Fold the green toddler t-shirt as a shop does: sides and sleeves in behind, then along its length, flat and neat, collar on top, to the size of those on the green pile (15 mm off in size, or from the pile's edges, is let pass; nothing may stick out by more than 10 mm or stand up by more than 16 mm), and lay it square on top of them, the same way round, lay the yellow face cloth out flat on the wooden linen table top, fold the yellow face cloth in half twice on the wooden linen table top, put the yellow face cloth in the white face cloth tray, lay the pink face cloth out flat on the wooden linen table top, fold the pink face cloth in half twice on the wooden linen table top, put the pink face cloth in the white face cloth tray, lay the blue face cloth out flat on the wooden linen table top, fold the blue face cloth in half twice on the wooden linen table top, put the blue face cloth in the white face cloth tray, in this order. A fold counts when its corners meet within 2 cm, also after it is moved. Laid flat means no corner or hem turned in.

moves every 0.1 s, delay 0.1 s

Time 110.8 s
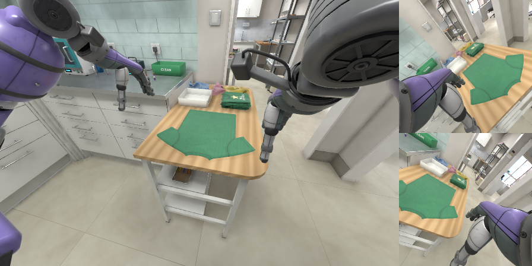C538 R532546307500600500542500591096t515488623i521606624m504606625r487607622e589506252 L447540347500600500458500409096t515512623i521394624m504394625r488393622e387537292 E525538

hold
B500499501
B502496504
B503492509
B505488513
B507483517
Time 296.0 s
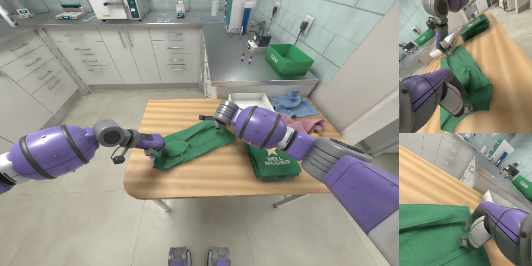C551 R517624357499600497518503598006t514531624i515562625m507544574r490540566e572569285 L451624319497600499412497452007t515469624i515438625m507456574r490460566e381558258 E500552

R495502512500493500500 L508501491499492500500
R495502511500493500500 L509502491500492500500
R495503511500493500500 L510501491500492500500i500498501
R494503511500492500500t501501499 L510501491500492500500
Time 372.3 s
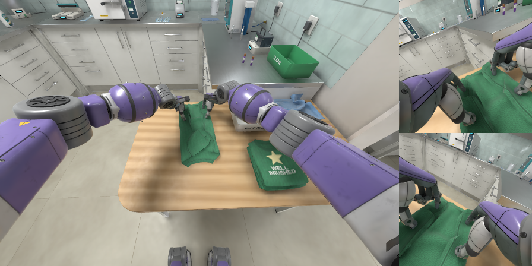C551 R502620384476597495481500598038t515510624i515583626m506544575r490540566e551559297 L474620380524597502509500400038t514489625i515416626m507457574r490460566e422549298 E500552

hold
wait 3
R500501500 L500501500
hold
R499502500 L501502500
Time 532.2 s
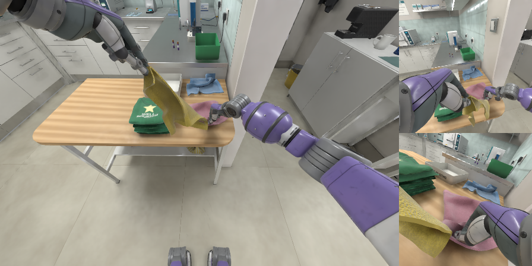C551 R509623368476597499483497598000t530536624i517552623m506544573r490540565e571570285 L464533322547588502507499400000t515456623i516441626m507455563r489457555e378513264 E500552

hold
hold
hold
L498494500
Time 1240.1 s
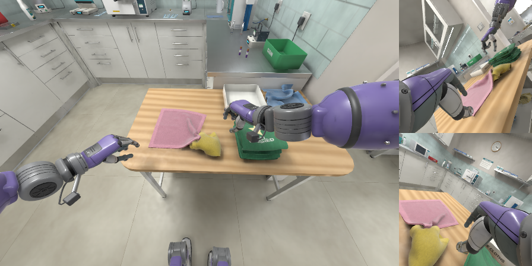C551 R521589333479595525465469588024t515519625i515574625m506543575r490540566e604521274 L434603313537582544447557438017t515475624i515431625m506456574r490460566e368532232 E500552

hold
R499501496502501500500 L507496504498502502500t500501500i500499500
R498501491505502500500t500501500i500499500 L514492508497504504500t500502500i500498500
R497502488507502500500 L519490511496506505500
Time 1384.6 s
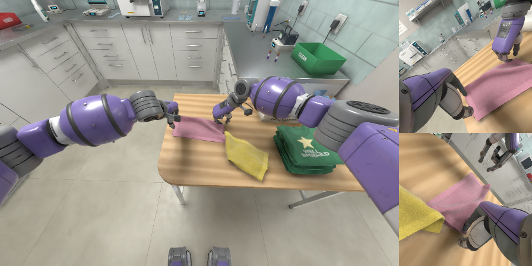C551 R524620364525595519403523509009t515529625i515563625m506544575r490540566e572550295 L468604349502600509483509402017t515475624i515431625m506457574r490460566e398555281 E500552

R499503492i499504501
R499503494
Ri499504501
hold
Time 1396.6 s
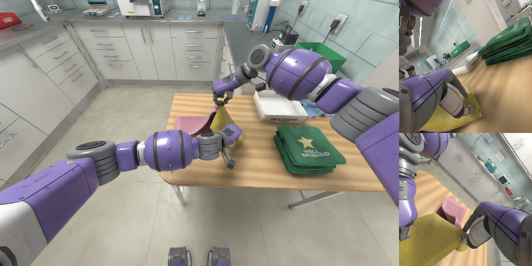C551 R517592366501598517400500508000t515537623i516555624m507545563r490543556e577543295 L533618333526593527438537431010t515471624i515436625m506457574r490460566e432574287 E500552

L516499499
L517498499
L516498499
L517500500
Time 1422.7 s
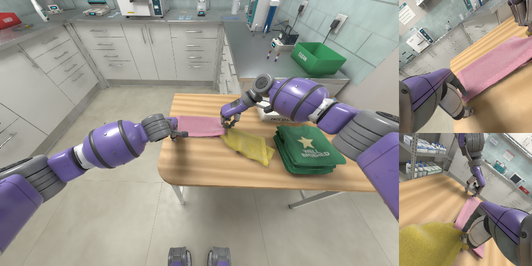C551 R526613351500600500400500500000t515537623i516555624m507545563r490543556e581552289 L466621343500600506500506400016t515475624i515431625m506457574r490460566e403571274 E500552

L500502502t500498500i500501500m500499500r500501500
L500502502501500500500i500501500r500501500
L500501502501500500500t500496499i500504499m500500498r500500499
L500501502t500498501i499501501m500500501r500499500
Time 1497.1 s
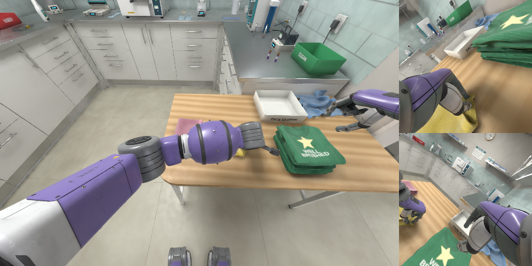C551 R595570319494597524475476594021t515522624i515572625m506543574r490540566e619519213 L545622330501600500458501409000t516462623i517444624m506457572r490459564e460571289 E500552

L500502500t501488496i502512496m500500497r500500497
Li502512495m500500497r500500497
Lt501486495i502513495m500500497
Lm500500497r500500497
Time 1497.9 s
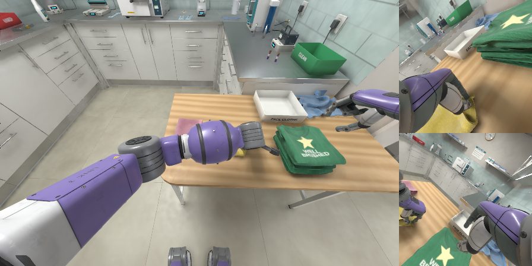C551 R595570319494597524475476594021t515522624i515572625m506543574r490540566e619519213 L545622330501600500459500409000t516461623i517444624m506456564r490458557e460571289 E500552

Lr500499499
L500502500m500499499
Lr499499499
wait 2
L500494500500501500500t501484494i502515494e498493506
L499487500500502500500i502516493e495485511
L499481500501502500500t501483494e493479514
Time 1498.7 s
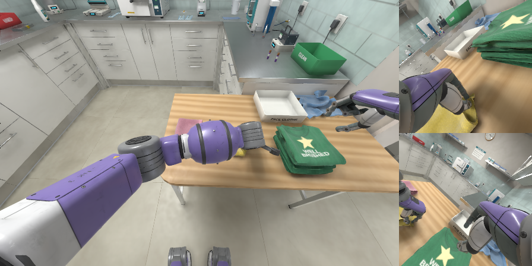C551 R595570319494597524475476594021t515522624i515572625m506543574r490540566e619519213 L545621329501600500458500409000t516461623i517444625m506455563r489457556e460570290 E500552

L498478500501503500500e492478514
L497475500501503499500e491481512
L496472501502504499500
L495471501502506498500i502517493
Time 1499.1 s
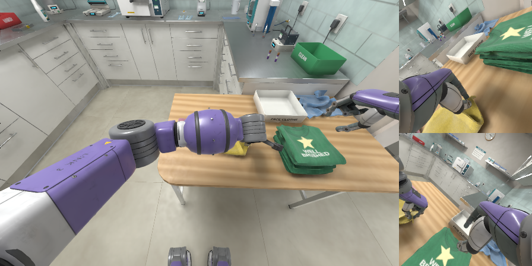C551 R595570319494597524475476594021t515522624i515572625m506543574r490540566e619519213 L544612329501600502455502411000t516461623i517444625m506455563r489457556e457562295 E500552

L494471501503509498500
L492468502504510497500
L491468502504511497500
L489467503504512497500e476483507
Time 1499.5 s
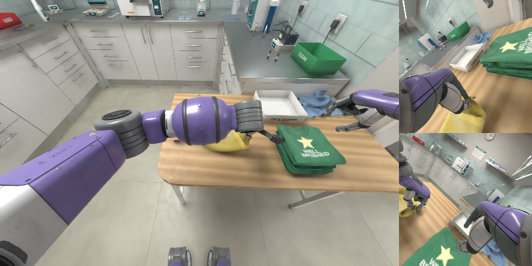C551 R595570319494597524475476594021t515522624i515572625m506543574r490540566e619519213 L541598330505600507444509418000t516461623i516444625m506455563r489457556e448556299 E500552

L487468503504512497500t501483493e474482506
L486469504504512496500
L486472504504512496500
L486474504504512495500e474495499
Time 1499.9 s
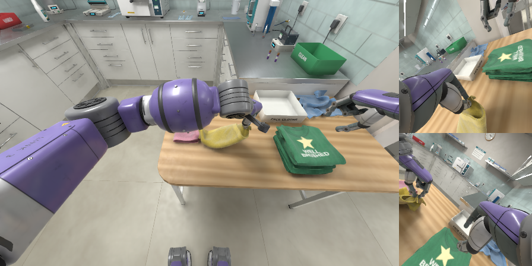C551 R595570319494597524475476594021t515522624i515572625m506543574r490540566e619519213 L537587332511599511433515428000t516460623i516444625m506455563r489457556e440551300 E500552

L486475505503513494500e474496497
L485476506503513494500
L485476506504513494500
L484479506504513494500
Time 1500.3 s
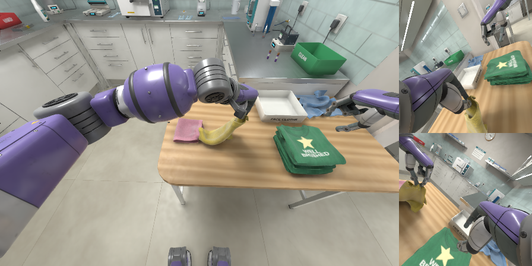C551 R595570319494597524475476594021t515522624i515572625m506543574r490540566e619519213 L531576334520597514423524442000t516460623i516444625m506455563r489457556e429548300 E500552

L484480506503513494500
L483481507503513493500
L484482507503512493500
L483484507503512494500
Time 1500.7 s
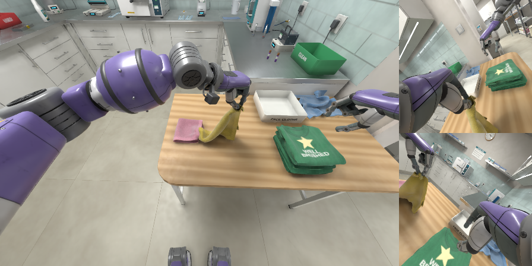C551 R595570319494597524475476594021t515522624i515572625m506543574r490540566e619519213 L525568336531594514416534458000t517460623i516443625m506455563r489457556e420545298 E500552

L483484507503513494500
L484486507502513494500
L484486507501512494500i503518492
L484488507500512494500
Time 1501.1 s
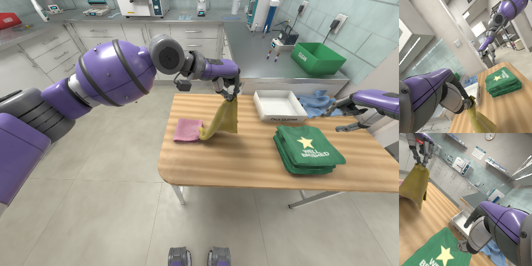C551 R595570319494597524475476594021t515522624i515572625m506543574r490540566e619519213 L518560339543590511413544477000t517460623i516443625m506455563r489457556e413545295 E500552

L484489507500511495500
L484490506501511495500
L485489506501510495500
L486491506501510495500
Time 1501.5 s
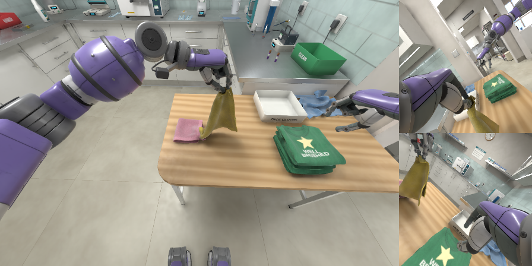C551 R595570319494597524475476594021t515522624i515572625m506543574r490540566e619519213 L512556341550587505414550489000t517460623i516443625m506455563r489457556e413548294 E500552

L487492506500509495500
L488494505500509496500
L488495505500508497500
L490495505501507497500
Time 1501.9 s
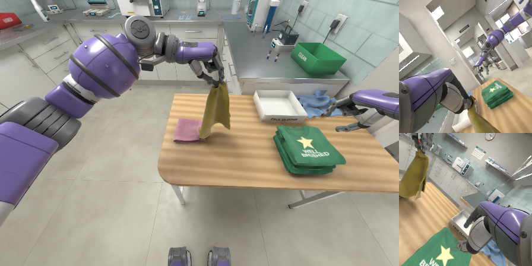C551 R595570319494597524475476594021t515522624i515572625m506543574r490540566e619519213 L507552344556583498417556500000t517460623i516443625m506455563r489457556e415549295 E500552

L491496504500505498500
L495498502500503499500
hold
hold
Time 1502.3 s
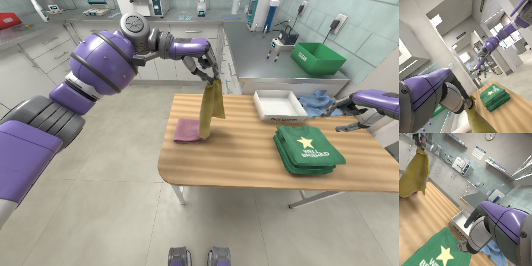C551 R595570319494597524475476594021t515522624i515572625m506543574r490540566e619519213 L503551345558581494419558507000t517460623i516443625m506455563r489457556e417549295 E500552

hold
hold
hold
hold
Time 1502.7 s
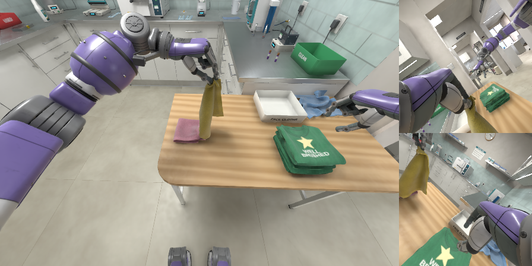C551 R595570319494597524475476594021t515522624i515572625m506543574r490540566e619519213 L504551345558581494419558507000t517460623i516443625m506455563r489457556e417549296 E500552

hold
hold
hold
hold
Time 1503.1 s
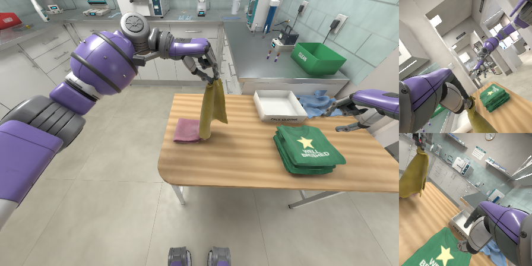C551 R595570319494597524475476594021t515522624i515572625m506543574r490540566e619519213 L504551345558581494419558507000t517460623i516443625m506455563r489457556e417549296 E500552

hold
hold
hold
hold
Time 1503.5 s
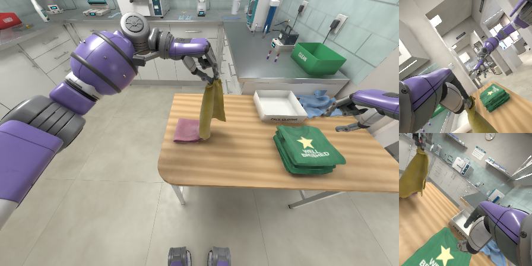C551 R595570319494597524475476594021t515522624i515572625m506543574r490540566e619519213 L504551345558581494419558507000t517460623i516443625m506455563r489457556e417549296 E500552

hold
hold
hold
hold
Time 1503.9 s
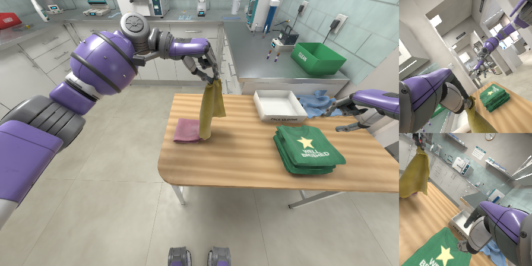C551 R595570319494597524475476594021t515522624i515572625m506543574r490540566e619519213 L504551345558581494419558507000t518460623i516443625m506455563r489457556e417549296 E500552

hold
hold
hold
hold
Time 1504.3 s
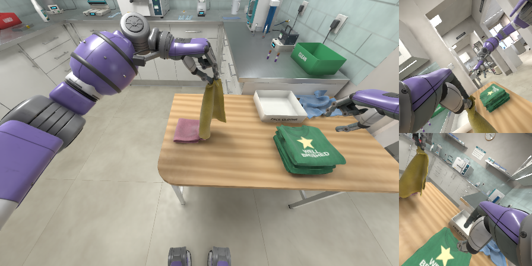C551 R595570319494597524475476594021t515522624i515572625m506543574r490540566e619519213 L504551345558581494419558507000t518460623i516443625m506455563r489457556e417549296 E500552

hold
hold
hold
hold
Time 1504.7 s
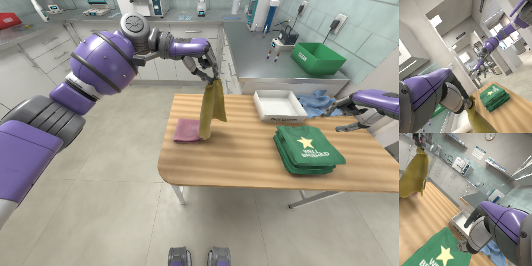C551 R595570319494597524475476594021t515522624i515572625m506543574r490540566e619519213 L504551345558581494419558507000t518460623i516443625m506455563r489457556e417549296 E500552

hold
hold
hold
hold
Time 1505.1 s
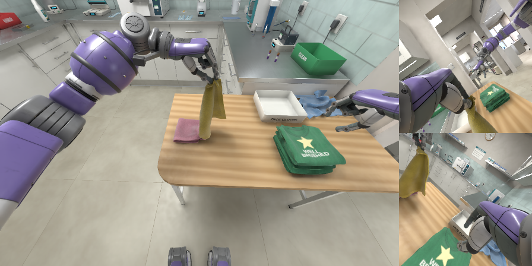C551 R595570319494597524475476594021t515522624i515572625m506543574r490540566e619519213 L504551345558581494419558507000t518460623i516443625m506455563r489457556e417549296 E500552

R493501500 L498498501500500499500
R485502500 L496496501e497496500
R478503499500501500500 L495494502500500498500e496496500
R476504499 L494493503
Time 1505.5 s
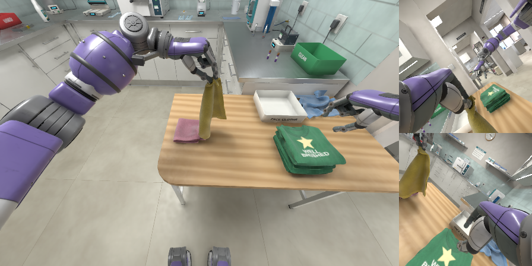C551 R591570319494597524476476594021t515522624i515572625m506543574r490540566e619519214 L503550345559581494420559507000t518460623i516443625m506455563r489457556e416548295 E500552

R473506499500501500500 L494493503500500498500
R470507500500501500500 L493491504500500498500
R469508500499502500500 L492493504500500498500
R466509500 L492491504500500498500
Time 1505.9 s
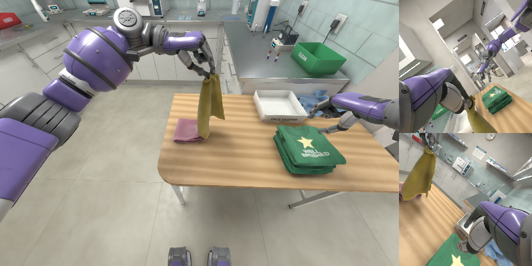C551 R581572318494597524477476594021t515522624i515572625m506543574r490540566e620520216 L501547346561579494421561507000t518460623i516443625m506455563r489457556e416547296 E500552

R465510500500501500500 L491492504500500498500
R464511500500501500500 L491492504500500497500
R465512501500502500500 L490493505
R464513501 L490492505500500498500
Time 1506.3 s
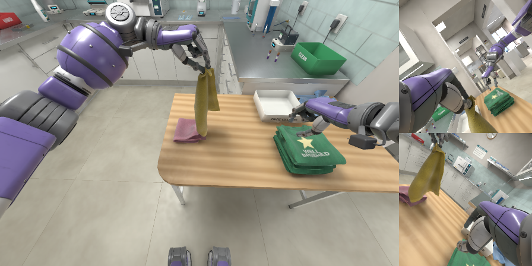C551 R567576318495597523479476595021t515522624i515572625m506543574r490540566e621524225 L497544348563577494423564507000t518460623i516443625m506455563r489457556e415546296 E500552

R464514502501501500500 L489492505500500498500
R465515502501501500500 L489493505500500498500t500484494
R466516502501501500500 L489493505500500498500
R466518501501501500500 L490493505
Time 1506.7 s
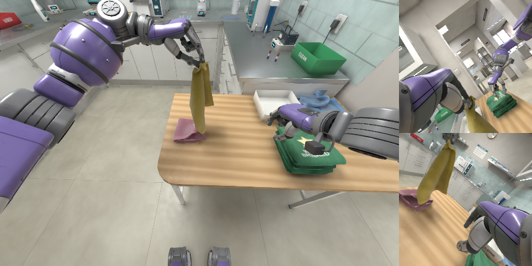C551 R553582319495597524481475595021t515522624i515572625m506543574r490540566e620531238 L493541350566575494425566507000t518459623i516443625m506455563r489457556e415545296 E500552

R467518501e488518536 L490494505500500498500
R470518502501501500500e486520533 L490495505
R472517503e485520530 L490495505
R473518502 L490496504500500499500
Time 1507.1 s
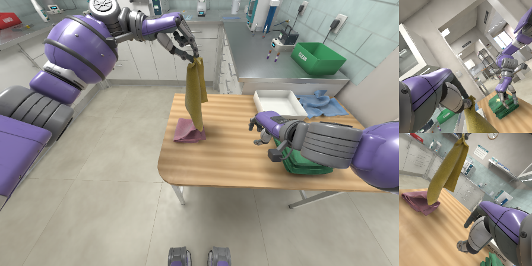C551 R539589320496597526482474595021t515522624i515572625m506543574r490540566e615539253 L489538352567574494427568507000t518459623i516443625m506455563r489457556e415544296 E500552

R476516502501501500500 L491496504500500498500
R478516501 L492497504
R482513501 L493497503
R485511501 L495498503499500499500
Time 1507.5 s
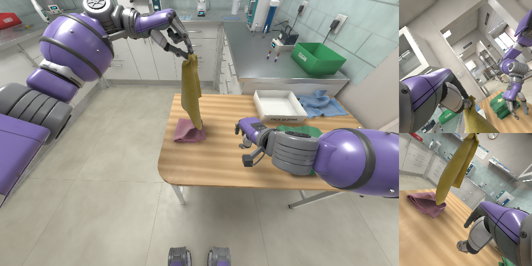C551 R529596321496596527483473595021t515522624i515572625m506543574r490540566e608548263 L485537354569572494428569507000t518459623i516443625m506455563r489457556e415543296 E500552

R491507501 L496499502
L499499500
hold
hold
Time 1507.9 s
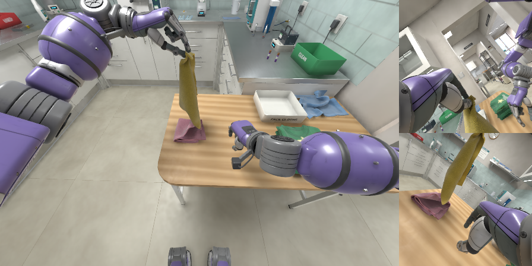C551 R525599321496596527483473595021t515522624i515572625m506543574r490540566e605552266 L483536355569572493429570506000t518459623i516443625m506455563r489457556e415542296 E500552

hold
hold
hold
hold
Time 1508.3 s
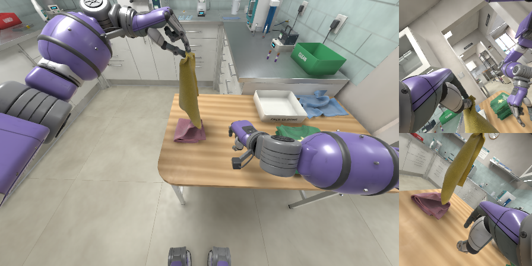C551 R525599321496596527483473595021t515522624i515572625m506543574r490540566e605552266 L483536354569572494429570506000t518459623i516443625m506455563r489457556e415542296 E500552

hold
hold
hold
hold
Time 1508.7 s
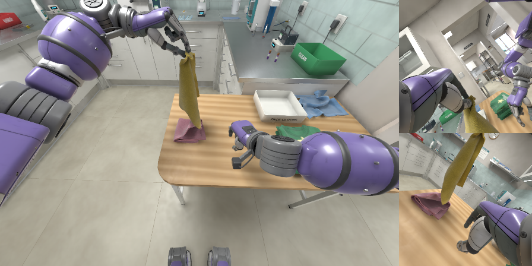C551 R525599321496596527483473595021t515522624i515572625m506543574r490540566e605552266 L483536354569572494429570506000t518459623i516443625m506455563r489457556e415542296 E500552

hold
hold
hold
R499501500500498500500 L500500501
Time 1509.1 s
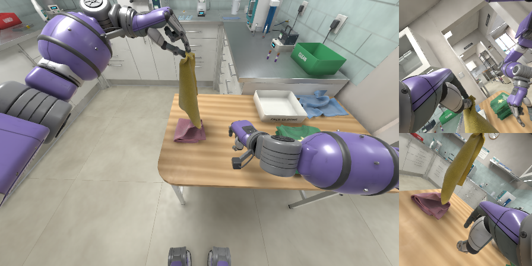C551 R525599321496596527483473595021t515522624i515572625m506543574r490540566e605552266 L483536354569572494429570506000t518459623i516443625m506455563r489457556e415542296 E500552

R498501501501495499500t500499500
R497502501501492497500
R496502501500491497500i499501500
R495502501500489497500 L500499501
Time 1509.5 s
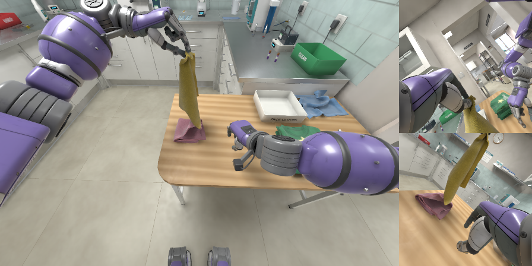C551 R524600322496596527475473593022t515521624i515572625m506543574r490540566e605551265 L483536355569572494429570506000t518459623i516443625m506455563r489457556e415542297 E500552

R495502501500489496500t500499500
R495502501501488496500i500501500 L500499501
R494503501501487496500t500499500i500501500e501493503 L499500501
R493503502501486496500 L499500501
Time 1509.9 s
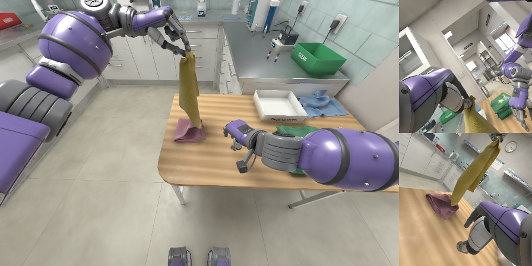C551 R522601322497596527459474588023t515520624i515573626m506543574r490540566e606550266 L483536355569572494429570506000t518459623i516443625m506455563r489457556e415542297 E500552

R493503502500486495500t500499500i500501500 L499500502
R492503501500486495500i500501500 L500499502501500500500
R491504501500485495500t500498500i500501500
R490504502501484495500i500501500 L499500501
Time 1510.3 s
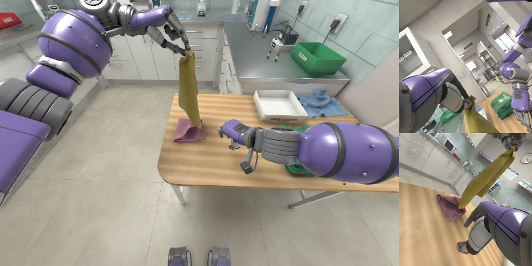C551 R519602322498596527441477577024t515519624i515574626m506543574r490540566e606547267 L483535356569572494428570507000t518459623i516443625m506455563r489457556e416541297 E500552

R491505502501484495500i500501500 L499499501
R490505502500484495500i500501500 L499499501
R490505502500483494500t501499500i500501500 L500499501
R489505503501483495500e492489514 L500500502
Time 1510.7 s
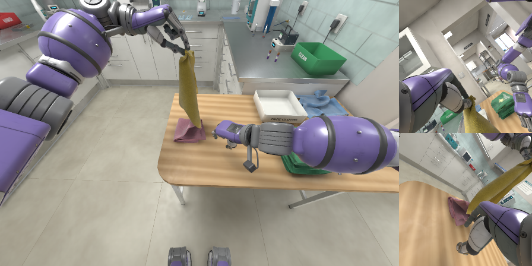C551 R515604323499596527423482561026t515518624i515576626m506543574r490540566e604545271 L483535356569572494428570507000t518459623i516443625m506455563r489457556e416541297 E500552

R489505503502483495500t500499500i500501500
R488505503503483496500 L499500501
R488505503504483497500t500499500 L499499501
R487504504505483497500 L500499502
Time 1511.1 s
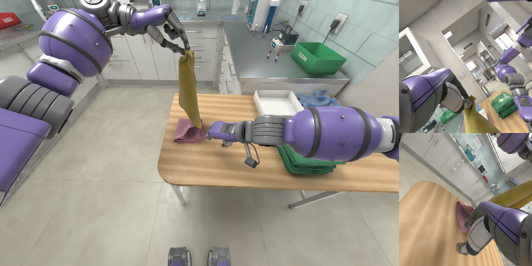C551 R510606325499595531410486540027t515517624i515577626m506543574r490540566e601541276 L483535357569572494428570507000t518459623i516443625m506455563r489457556e417541298 E500552

R487504505505483497500i500501500 L500499502
R486504506505484497500
R486505507504484497500 L499500501
R487505507504484497500 L500500501
